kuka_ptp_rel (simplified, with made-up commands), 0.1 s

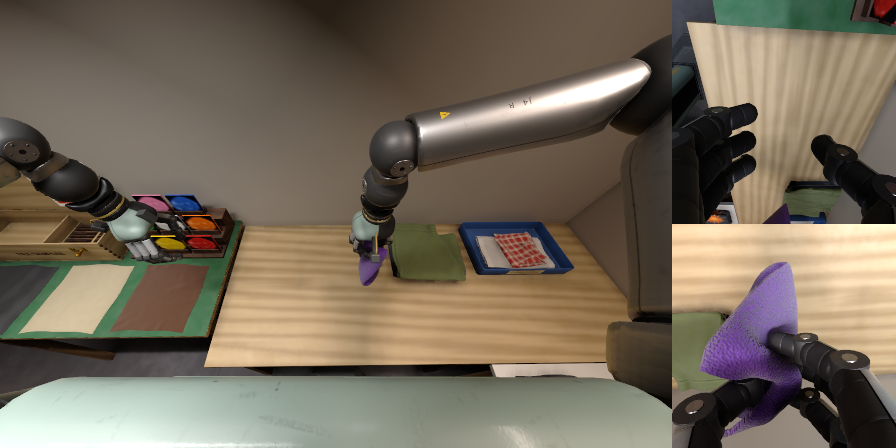R joints 112 24 -111 122 -70 5 96, 440 -80 1131, 9 0 -100, 0 100 0, 9, tips 0 -14 145, 23 -2 145, 0 13 147, -23 0 145. L joints 104 81 -102 108 -83 14 -63, 440 419 1133, 3 -24 -97, 100 -1 4, 43, tips 0 31 145, 23 -29 147, 0 -30 146, -23 -29 146. Torso joints 905. Base. Head 0 52. Camera 130 3 1625, 61 0 -79, 0 -100 0

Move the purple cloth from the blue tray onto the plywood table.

R: GRIP(0.5)
L: GRIP(42.6)
